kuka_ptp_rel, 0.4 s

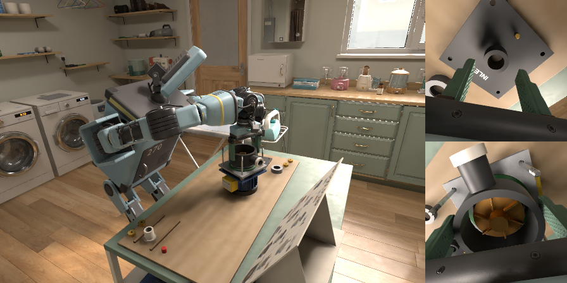R joints 141 6 -97 72 111 -92 -87, 544 6 181, 0 0 -100, -48 -87 0, 109. L joints 128 52 -93 111 95 -91 -90, 485 248 79, 0 1 -100, -51 86 1, 56. Torso joints 361. Base. Camera 931 -845 633, -49 78 -39, 86 52 -5

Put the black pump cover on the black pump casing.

R: PTP_REL {A1 -1.27, A2 0.50, A3 -0.33, A4 1.40, A5 -1.11, A6 1.17, A7 0.71}
R: GRIP(95.0)
L: PTP_REL {A1 -3.41, A2 0.04, A3 -1.09, A4 0.48, A5 -3.33, A6 2.80, A7 0.42}
